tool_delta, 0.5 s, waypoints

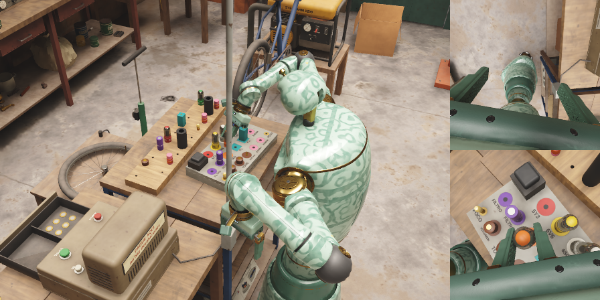R 3 1237 1589, -44 84 -31, -56 1 83, 28. L 41 1056 882, 0 100 1, -72 0 69, 110. Base. Camera 1390, 0 64 77, 100 0 0

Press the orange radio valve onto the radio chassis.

R491500513500500500473 L500500500 B500500500
